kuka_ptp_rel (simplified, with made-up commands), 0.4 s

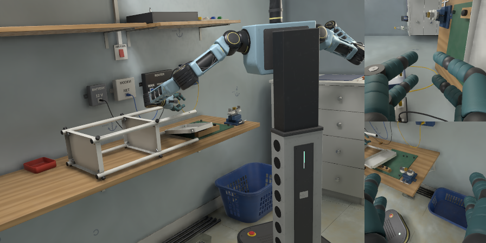R joints -18 62 46 105 -59 84 -136, 424 -380 1241, 47 75 -46, 82 -57 -9, 112, tips 19 -66 131, 19 66 131, -19 66 131, -19 -66 131. L joints -26 60 12 75 -33 80 72, 383 404 1007, 43 -87 -22, -13 18 -97, 19, tips 19 18 131, 19 -17 131, -19 -18 131, -19 18 131. Torso joints 824. Base. Camera -1434 938 1346, 93 -27 -23, -30 -95 -8

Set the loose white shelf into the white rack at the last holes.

R: PTP_REL {A1 -0.02, A2 -0.03, A3 0.07, A4 0.04, A5 0.00, A6 0.04, A7 0.04}
L: PTP_REL {A1 23.14, A2 12.23, A3 -24.41, A4 11.24, A5 -18.59, A6 -11.13, A7 27.20}
L: GRIP(16.7)
L: SET_thumb({thumb_x 0.0, thumb_y -1.3, thumb_z 0.0})
L: SET_index({index_x 0.0, index_y 2.2, index_z -0.3})
L: SET_middle({middle_x 0.0, middle_y 1.9, middle_z -0.3})
